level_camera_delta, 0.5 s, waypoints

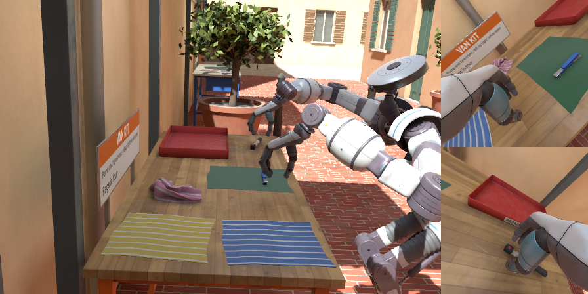R 234 510 2263, 0 100 0, -98 0 21, 53, tips 21 22 153, 30 95 155, 6 95 155. L 234 495 1543, 0 100 -1, 97 0 -26, 40, tips 21 -28 153, 30 -88 154, 6 -88 154. Base. Camera 1459, 1 26 97, 100 -4 0

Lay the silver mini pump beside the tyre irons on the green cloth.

R504524642501508500502t500499500i500500500m500500500 L500500500500500500500t500500500i500501500m500500500 B500500500
